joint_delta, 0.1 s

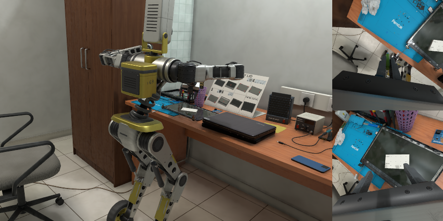R joints 90 25 -100 116 -121 55 63, 413 47 878, 35 45 -82, 65 -75 -14, 86. L joints 70 82 -53 129 -81 105 -114, 310 326 965, 0 0 -100, 33 -94 0, 10. Torso joints 348. Base. Camera -1034 -1065 1320, 71 64 -29, 68 -74 4

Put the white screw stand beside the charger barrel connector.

R496458530424600562638503 L500500500500500500500490 B500500500
